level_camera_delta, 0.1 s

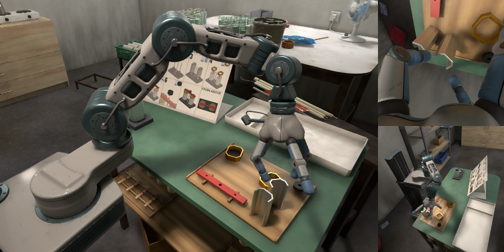R 238 463 476, 5 93 -37, 99 0 13, 57, tips 0 -38 158, 124 0 138, 0 38 158, -124 0 138. Base. Camera 602, 0 55 83, 100 0 0

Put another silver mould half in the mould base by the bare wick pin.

R500516500500500500499i500500500m500500500
